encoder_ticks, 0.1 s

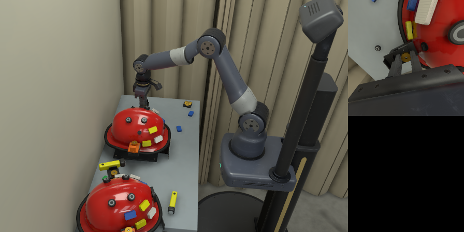R joints 18 42 72 0 66 -8, 550 -160 152, 0 0 -100, 17 99 0, 23. Torso joints 495. Base. Camera 362 1166 1125, 2 -79 -61, -100 -7 5
2253,2524,2872,2045,2795,1957,23,495,0,0,2048

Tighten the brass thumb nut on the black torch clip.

2256,2527,2867,2051,2802,2265,0,495,0,0,2048
